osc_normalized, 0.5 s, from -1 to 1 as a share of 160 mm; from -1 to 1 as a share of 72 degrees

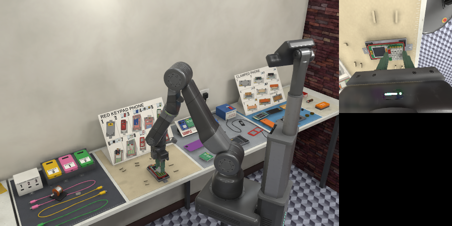R 440 -4 882, 1 0 -100, -89 46 0, 39. Base. Camera -327 1117 1931, 47 -75 -47, -86 -51 -3

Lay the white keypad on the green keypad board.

[-0.001, 0.003, -0.138, 0.000, 0.000, 0.000, 0.39, 0.000, 0.000, 0.000]
